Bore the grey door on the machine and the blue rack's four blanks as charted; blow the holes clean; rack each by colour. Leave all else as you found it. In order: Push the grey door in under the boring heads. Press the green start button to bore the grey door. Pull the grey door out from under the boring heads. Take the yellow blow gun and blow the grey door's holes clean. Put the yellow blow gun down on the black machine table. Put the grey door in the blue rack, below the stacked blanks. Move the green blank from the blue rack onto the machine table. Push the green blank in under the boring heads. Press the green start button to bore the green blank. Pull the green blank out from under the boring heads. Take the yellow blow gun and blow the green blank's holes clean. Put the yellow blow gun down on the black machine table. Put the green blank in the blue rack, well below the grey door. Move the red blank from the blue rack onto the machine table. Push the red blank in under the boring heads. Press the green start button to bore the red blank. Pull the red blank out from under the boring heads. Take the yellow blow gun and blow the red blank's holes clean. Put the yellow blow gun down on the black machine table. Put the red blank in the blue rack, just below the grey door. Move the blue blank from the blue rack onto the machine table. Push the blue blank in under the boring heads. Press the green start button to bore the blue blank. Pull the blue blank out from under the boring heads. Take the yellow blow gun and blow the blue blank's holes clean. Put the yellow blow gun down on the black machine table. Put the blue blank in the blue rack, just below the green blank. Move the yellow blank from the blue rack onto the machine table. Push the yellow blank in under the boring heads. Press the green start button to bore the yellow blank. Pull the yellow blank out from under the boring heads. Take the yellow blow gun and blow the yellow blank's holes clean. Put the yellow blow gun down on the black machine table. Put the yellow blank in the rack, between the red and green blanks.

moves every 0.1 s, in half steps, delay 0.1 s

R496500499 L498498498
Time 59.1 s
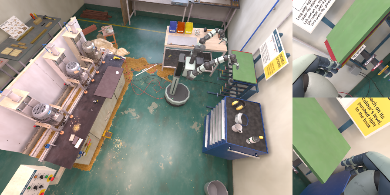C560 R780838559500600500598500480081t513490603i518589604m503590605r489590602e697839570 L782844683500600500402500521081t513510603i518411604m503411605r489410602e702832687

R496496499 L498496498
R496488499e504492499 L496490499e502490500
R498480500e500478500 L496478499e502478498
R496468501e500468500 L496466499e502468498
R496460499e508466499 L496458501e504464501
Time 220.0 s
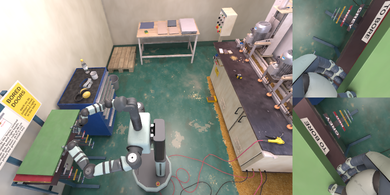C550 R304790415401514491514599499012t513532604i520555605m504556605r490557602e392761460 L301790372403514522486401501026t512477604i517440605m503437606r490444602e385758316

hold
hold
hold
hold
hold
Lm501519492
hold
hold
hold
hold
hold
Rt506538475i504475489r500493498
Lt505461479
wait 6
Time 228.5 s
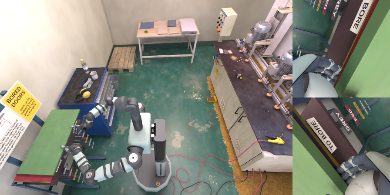C550 R305790416400490500490600502041t512514604i517569606m503565605r490565602e394759465 L297792373407490535510400499038t513486604i517437604m503435606r490435603e388758307

R488500505498510498500i500499499 L461492512502510502500i501499501
R490500506500508502500i500496499 L465492513502508504500i501498502
R490500506502506506500i500496499 L467492513504506508500i501497502
R486504507502504508500i500496500 L463490513503502514500i501496502
R484508507502500508500 L460492510505500516500i502495503
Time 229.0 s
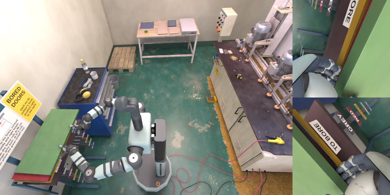C550 R303789417401490509490599503040t512514604i518567605m503565605r490565602e392759460 L293792375410492543507400498036t513486604i517439604m503436605r490435603e387758311

R484510507502500506500 L458492510i502494503m501498500
R484508507 L458492508504498510500i503493503m501497500
L460490506
Li503492502m500496501
Li504492502m500496501
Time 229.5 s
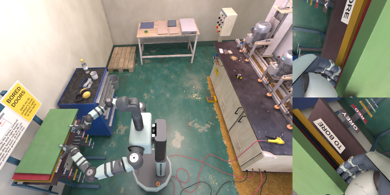C550 R301789418402484509485599504039t512514604i518565605m503565605r490565602e392759460 L293792376411488543512401497036t513486604i516439605m503437604r490435603e387759311

L462492500i504491502m500495501
Li504491502
Li505490502
R486510503
R482512503 Lm501496501
R480512503 Li506490502
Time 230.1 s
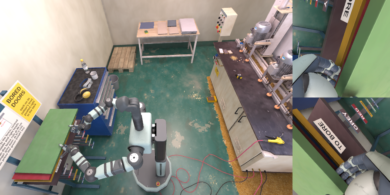C550 R301790418402484509485599504039t512514604i518565605m503565605r490565602e392759460 L293791376411488544512401497037t513486604i516437605m503436605r490435603e386759311

R482512503 Li506489502
R486510501 Li507489501m500496501
Li507489501
Li507489501
Li507489502m500497501
R488508502
R484508501500498498500 L456496496m500498500
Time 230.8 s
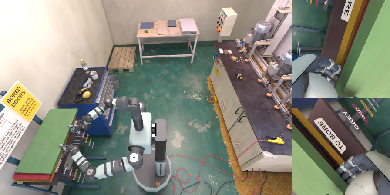C550 R300790418402484509485599504039t512514604i518565605m503565605r490565602e392759460 L293791377411488544512401496039t513486604i518436605m504434606r490435603e386759311

R480508503500498496500 L452496496502496506500i506488501
R474508505498498494500 L446494498500494504500m499499500
R466506505498496492500m501500501 L442494498500492502500
R458506506498496492500 L434494499500492502500
R452506508496498494500i499501500 L428496499500492502500m500501500
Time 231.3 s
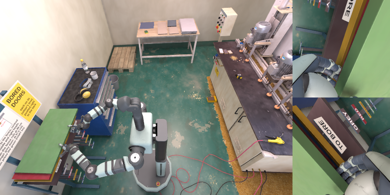C550 R299790418401488507489599504038t512514604i518564605m503564605r490565602e392759458 L293791377410492543508400498039t513486604i517435605m503433606r490435603e386758314

R482514501500500500500 L478514501500500498500i507488501
R490516498 L480516501i508489501m501501499
hold
hold
Rm499503501
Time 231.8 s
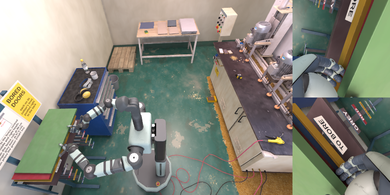C550 R297792418401490506490599504037t512514604i517564605m504563605r490565602e392759459 L293792377409497542503400499039t513487604i520435606m504435605r490435603e385757315

R490504502t500502500i500498500m499499500r500498500 L476508499t500498500i500498500m500502500r500503500
R496504502498498498500m499500500r500496500 L482508497502496506500i498501500r500504500
R504502500498496496500t501512498i500494499m500497499 L492508496500494504500t501488498i498507499m500503500
R520500501498492496500t503527493i500485497m500492498 L512504496500490504500t502472492i499515496m500506498r500503500
R536498503498488494500t505539483i500478493m501487496 L532500495500486502500t505458483i500522493m500510497
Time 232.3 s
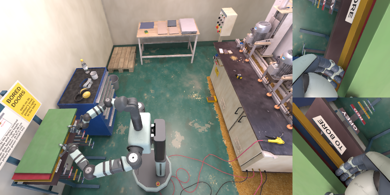C550 R298792418400492503492600503028t513521603i517560605m503562604r490562602e392758460 L292792377408496539504400499034t512486604i517440605m504438605r490439603e386757314

R546494504498486494500t500495501i500503501m500502501r500499500 L554502492500484500500t505459482
R550496502500486492500t499485503i500512503m500505502 L564500491498484500500t504462484i499521493m500508498r500502500
R548492498498486494500t498478507i500512504 L562504491498484498500t499502501i499498501m500495503r500499500
R538496498498486494500t499490502i500504501 L548504490498484498500i500484505
R526498499498490494500 L532498493500488500500t499521506
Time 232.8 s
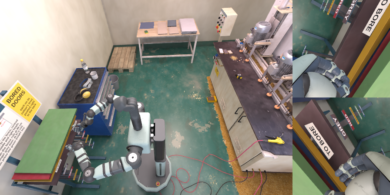C550 R308791419400497492497600501027t513520604i517560605m503560605r490561602e396757471 L304792375404497527503400500000t513461598i517452602m504446603r490441603e387756309

R518498501500494496500 L520496497500492500500
L512498498
hold
hold
hold
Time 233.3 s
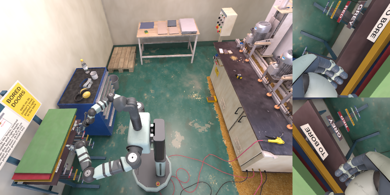C550 R312791418401500487500600500030t513518604i517560605m503560605r490561602e398757474 L308792374402497521503400500030t512482604i517439605m504439606r490439603e387756309

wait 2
R506498500
R508496500
R510492498 L504498498
R510492498
R508496498
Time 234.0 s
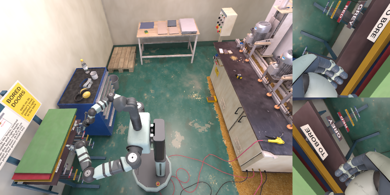C550 R312791418401500487500600500030t513518604i517560605m503560605r490561602e398756474 L308792374402497521503400500030t512482604i517439605m504439606r490439603e387756309

R506498498 L504500500
hold
hold
R502498500 L502498500
R496498500498500498500 L496496500500500498500
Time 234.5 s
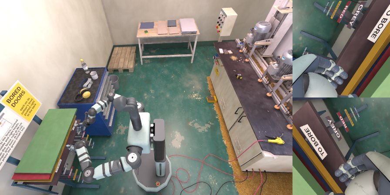C550 R313790418401500487500600500030t513518604i517560605m503560605r490561602e398756474 L308792374402497521503400500030t512482604i517439605m504439606r490439603e387756309

R486498501498500496500 L486496501500498494500
R474498503500500490500 L472496505498498490500
R462498506501500486500 L462496506498498488500
R458496504501502486500 L460494508501498486500
R462496504498502488500 L462494506500498488500
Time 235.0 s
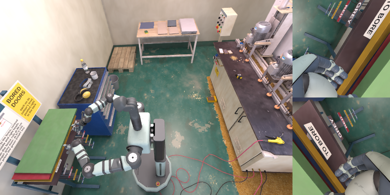C550 R307791419401507487507600500030t513518604i517560605m503560605r490561602e396754470 L302792375402504519496400501030t512482604i517439605m504439606r490439603e385754315

R470496503 L470496503500498492500
R474496503500500496500 L478498501
R480498501 L484498499500500498500
R484498499 L484498499t501498500
R488500500 L488498500
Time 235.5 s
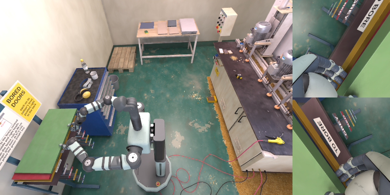C550 R298791420402514487514599499030t513518604i517560605m503560605r490561602e393752462 L293792376402511518489401500034t512484605i518438606m503438606r490439603e384752324

R492498500 L494496500t501497500i500503499m500502499
hold
R502496500 Lt500496500m500503499r500502499
hold
Ri501500500 Li500504500
Rt500501500i501498500m500499500r500498500 Lt500493499i500503500m500503499r500502499
Rt500504500i500495500m500496500r500495500 Lt501480495i500510498m500506498r500503499
Rr500495500 Lt503466487i499519495m500511497r500505499
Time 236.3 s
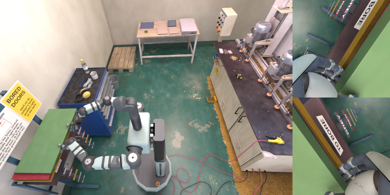C550 R296791420402514487514599499030t513518604i518561605m503560605r490560602e392752460 L291791376402511518489401501033t513483605i518438606m503437606r489437602e384752326

Rt500504500i500494500m500496500r500495500 Lt506457478i499526491m500515495r501507499
Rt500503500i500494499m500496500r500501500
Rt500503500i500494499m500501500 Lt506458478i500527490m501516494
Rt500503500i500494500m500501500 Lr500508498
Rt500503500i500499500 Lm501517494
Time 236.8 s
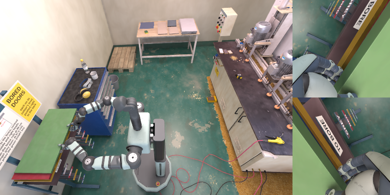C550 R296791420402514487515599499020t513523604i518556605m503556605r490558602e392752460 L291791376402511518489401501030t512480604i517438605m503437605r490437602e384752326

Rt500503500 L504500498
Rt500503500
Rt500503500
Rt500503500 Lm500516494
Rt499503500
Rt500506498i500494498m500497499r500498499
Rt502522490i499484495m500492497r500496499
Rt505535479i499476490m500488495r500494498
Rt506537476i499474489m501487495r501494498
Ri500474488m501487495r501494498
hold
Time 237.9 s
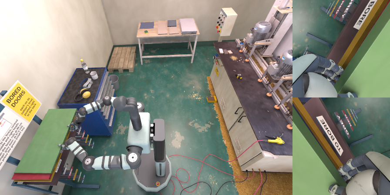C550 R296791420402514487514599499012t513531603i517555605m504556605r490557602e392752460 L291791376402510518490401501030t513480605i518438605m503438605r489437602e384752326

hold
hold
hold
hold
hold
hold
hold
hold
hold
hold
Lr501507499
hold
hold
hold
Lr500508498
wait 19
Rt508536477m500486494r500494499
hold
L504498496
hold
hold
Li499527490
hold
hold
hold
hold
hold
hold
hold
hold
hold
hold
hold
hold
hold
hold
hold
Lm501516495r500507499
hold
hold
Lr501508498
Lm501516494
hold
hold
hold
hold
hold
Lt504470489i500518495m501511497r500505499
Lt501493498i500504499m500503499r500501500
Lt500501500i500499500m500499500r500499500
hold
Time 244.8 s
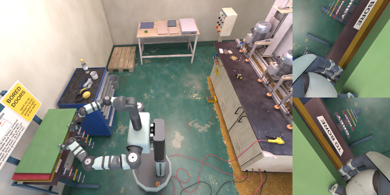C550 R296791420402514487514599500012t513531603i516555605m503556605r489557602e392752460 L291791376402510518489401501031t512481605i517438605m504438606r489437602e384752326

L504498498i500499500m500499500r500499500
Lt501500500m500499500r500499500
Lt500502500i500497500m500497500r500497500
Rt507535477i500474488m500487494r500493498
Lm500499500
Lt500502500i500501500m500501500r500501500
Ri498475489 L506500500t500501500m500503500r500502500
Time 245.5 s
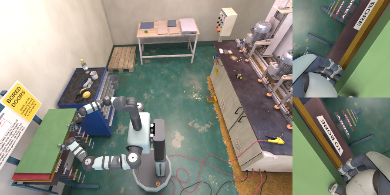C550 R296791420402514487514599500012t513531604i518555605m502556605r489557602e392752460 L291791376402511518489401500039t512485605i517434605m503433606r489433602e384752326

Lt501500500i501503500m500503500r500503500
Lt501499500i501503500r500503500
L508498498500500498500
L512498498t500499500m500501499
L516496501500500498500
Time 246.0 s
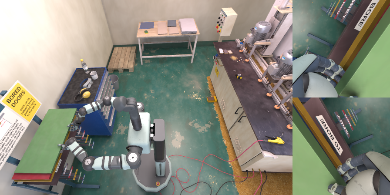C550 R296791420402514487514599499012t514531604i519555605m502556605r489557602e392752460 L292792376402512518488401500036t513485605i518437605m503436606r489436602e384752326

L518494501500500496500
L514490499
L508490498500498498500
Rt504536477 L504490500
L502492502
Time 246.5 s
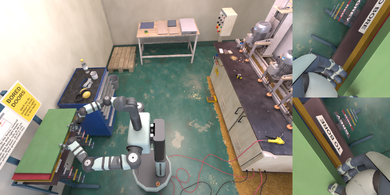C550 R296791420402514487514599500012t514531604i519555605m502556605r489557602e392752460 L295790376403514518486401500035t513485605i518437605m503437605r489437602e384751325

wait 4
L502498500
hold
hold
L502498502
L502496502500502500500i499501500
hold
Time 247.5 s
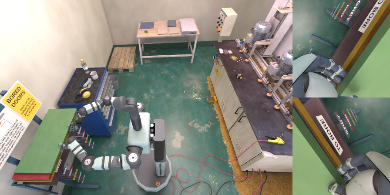C550 R296791420402514487514599499012t514531604i519555605m502556605r489557602e392752460 L295789376403514518486401500035t513485605i518437605m503437605r489437602e384750325

L500498500
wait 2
L502500502500500502500t500498500i501502500m500501500r500502500
Lt500494500i501505500m500504500r500506500
hold
Lt500495500i500505500m500504500r500506500
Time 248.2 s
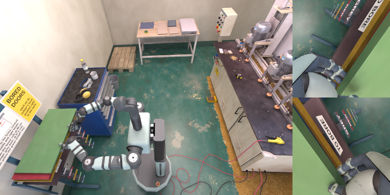C550 R296791420402514487514599499012t514531604i519555605m502556605r489557602e392752460 L295789376403514518486401501032t513483605i518438605m504438605r489439602e384750325

Lt500495500i500506500m500504501r500506500
Lt500495500i500506500m500504501r500506500
Lt500495500i500507500m500505500r500506500
Lt500495499i500508499m500506499r500501499
Lt500500499i500509499m500506499
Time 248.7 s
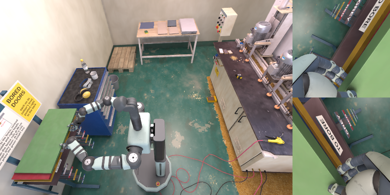C550 R296791420402514487514599499012t514531604i519555605m502556605r489557602e392752460 L295789377403514519486401501020t513476605i518442606m504445606r489447603e384751325

Li500509499m500501500
Li500508499
Li500508499
Ri497474488m502487494r501492497 Lt500501500
Lt501484496i499512496m500506498r501502500
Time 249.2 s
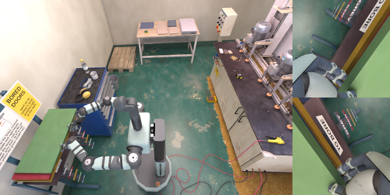C550 R296791420402514488514599499012t514531604i519555605m502556605r489557602e392752460 L296790377403515519485401501017t513477604i518448607m503447606r489447602e384751325

Lt504469486i499521490m500511495r501504499
Rt504535478r501493498 Lt506460476i498528485m501514493r501506498
Lt506461477r500506498
Lm501514493
hold
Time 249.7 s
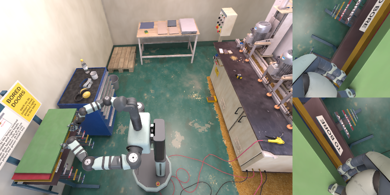C550 R296791420402514488514599499012t513531604i519555605m503556605r490557602e392752460 L295789377403514519486401501012t513473604i517449606m505448605r489448602e384751325

Lr501506498
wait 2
R508498500 L502494496
R516498501 L510494496
R530498499 L524494495
R544498500 L540494496
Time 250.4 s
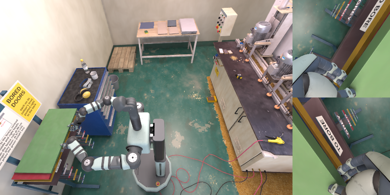C550 R296791420402514488514599499012t513531604i519555605m503556605r490557602e393752461 L296790377403514519486401501012t514473604i518449606m505449605r490448602e384750325

R554498500 L550494496t504465480i498525487m499513494
R556498500 L554492496t505462477i498527486m499514493
R554498500 L550492498
R550498500 L546492498
R548498500 L544492498i498528485r500507498
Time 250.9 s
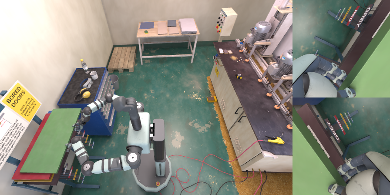C550 R309790420402513487514599499012t513531604i519555605m503556605r490557602e396752469 L308790377403514519486401501011t513473604i518449606m504448605r490448602e385751318

R546498500e507510514 L542492498e502508488
R538498500 L534492497
R526498501 L522492497
R514498501 L512492498
hold
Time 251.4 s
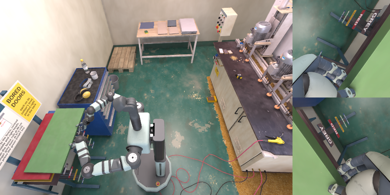C550 R316790420402513487514599499012t513531604i519554605m503556605r490557602e398753473 L316790376403514519485401501011t513472604i518449606m504448605r489447602e386751315

R508498500
Lr501508497
Rt503528485i498480492m501490496r500495498 Lt503471486i498522490m500511495r501506498
R506498500500500502500t501510496i499493498m500497499r500498499 L504492498502500504500t501489497i499508498m500504499r500502499
R506498500500500504500t500499500i501500500m499500500r500501500 L504494498502500506500t500501500i499500500m500499500r500499500
R506500500500498506500i501501500m499501500 L502496500500500508500i499500500
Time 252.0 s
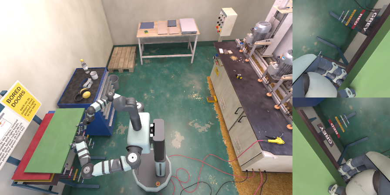C550 R317790420402512488513599499013t513529604i518555605m504556605r489557602e398753473 L316789376403513519487401500013t513473604i519447607m505447606r489446602e386752314

R506498500500498510500m500501500r500501500 L502496500500500510500t500501500i500501499
R504500500502498512500t501500500i500501500r500501500 L502498500502502512500t500502500i500501499m500501499r500501500
R502500498502498512500t500498500i500502500m501502500r500503500 L500498500502502512500t500504500i500500499m500499499r500498500
R500500498500500512500t500491500i500506500m500507500r500506500 L498498500502502512500t500506500i499495498m500496499r500495499
R498500500500500512500t500486500i500509500m500510500r500509500 L496500500500502512500t500509501i499492498m499492499r501492499
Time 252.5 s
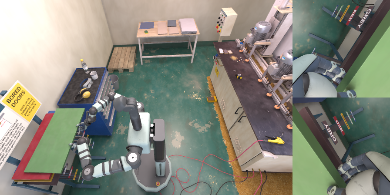C550 R317790420401504486504600500017t513528604i519558606m503558605r489559602e400755476 L316789376402504519496400500019t513475604i518444607m505443606r489443603e386753312

R486500501500498512500i499507500 L484502499500500512500t500509501i499490498m499489499r501489499
R472500501502498510500i499503499m500503500r500503500 L472504501500500510500i500494500m499492500r501494500
R460500502502500508500i499499499 L462504500500502506500i500498500m500499500r500499500
R456498500500500506500i500499500m500498500r500498500 L456500500502502504500i500501501
R460498498500500506500m500497500 L460500500500500504500
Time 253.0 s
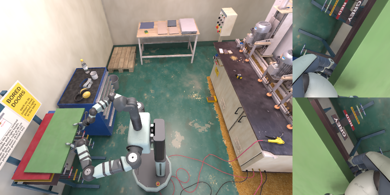C550 R309791420401494486494600500039t513514604i518565605m503567605r489567602e400758476 L308789377402494520506400500039t513485605i517434605m504433605r490434602e386755311

R468500499500500506500r500498500 L468500501500500506500i500501500
R478500499500500508500 L478500501500500508500
R484498499500500510500 L486500499502500510500
R492498500500500510500 L492500500502500510500
R494498500502500508500 L496500498500500508500
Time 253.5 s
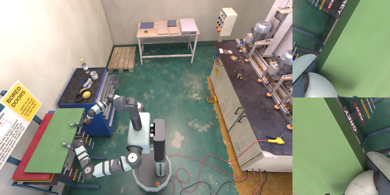C550 R302791420402487486487599500038t513514604i518565605m503565605r489565602e398759473 L300789377403487520513401500038t513486605i517435605m504435605r489435602e386756313

Rt499500501
L498502498
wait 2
Ri500498500m500499500r500498500 Li500501500m500501500r500501500
Ri500495500m500495500r500495500 Li500504500m500505500r500505500
Ri500495500r500495500
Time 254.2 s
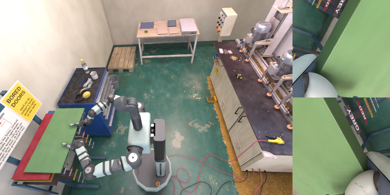C550 R301791420402485486485599501038t512513605i518565605m503564605r489565602e398760473 L300789377403485520515401500038t513486605i517435605m504435605r489435602e386757313

Ri500495500m500495500r500495500 Li500504500m500505500r500505500
Ri500495500m500495500r500495500 Li500504500m500505500r500505500
Ri500495500m500495500r500495500 Li500504500m500505500r500505500
Rt501509499i500496499m500499500r500495500 Li500504500m500505500r500505500
Rt503526493i499487496m500495498r500497499 Li500504500m500505500r500505500
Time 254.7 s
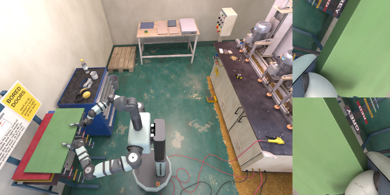C550 R301791420402485486485599501032t512513605i518558606m503558605r489557602e398760473 L300789377403485520515401500031t513486605i517442605m504443605r489443602e386757313

Rt504540483i499479491m500489495r501494498 Li500504500m500499500r500505500
Rt504535483i499475489m500486494r501491497 Lt501482496i500507498m500504498r500502500
Rt503525487 Lt503466489i500515495m500509496r501504499
Lt505458480i499523490m500514494r501508497
Lt504472486i499523490m500514494r501509497
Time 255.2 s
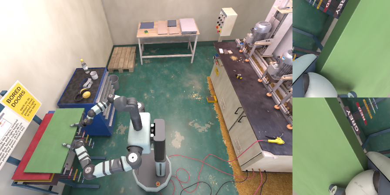C550 R301791420402487486486599501013t513530602i518555605m503556604r490555602e398760473 L300789377403486520514401500015t513472602i518445605m504445605r489446602e386757314

R498496500498498508500 L500498500502502506500t504471484i500526488m500517493
R498494500498498510500 L500494500502502508500
R498486500498500512500 L498486498504500512500t503470484r501508497
R502476500497500514500 L502476498503500514500
R516464497t502524487 L514464495503500514500
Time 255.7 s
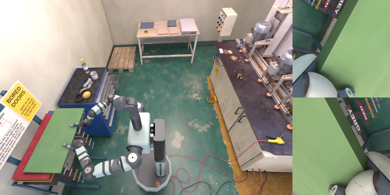C550 R301791420402484486484599501012t513530602i518555605m503556604r490555602e398760473 L299789377403485521516401501012t514471602i519446605m501447605r490448602e386757313

R534456493498500512500 L532454491
R559456488 L557454486505500512500
R579466483 L573458485506502510500
R585472481496502508500t502523488i499475489 L581468481t502472484m503517492
R585480481e511512512 L581474481506502510500
